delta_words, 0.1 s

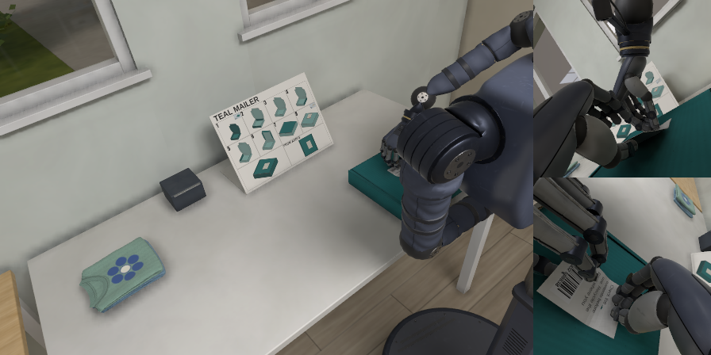R 319 827 998, 0 100 0, -84 0 -55, 2, tips 15 38 124, 21 55 125, 4 55 125, -12 56 122, -27 59 110. L 370 799 934, -63 53 58, 37 85 -37, 30, tips 14 -22 124, 21 -67 126, 4 -67 125, -12 -68 122, -28 -70 109. Base. Camera 902, -9 63 77, 99 14 0

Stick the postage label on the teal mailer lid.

R down 2 tipaway 0 open 1t500500501i500501500m500500501r500500500l500500500 L right 4 up 1 near 6 cw 1 tipright 1 open 2t501502500i500500500m500499500r500500500l500500500 B500500500
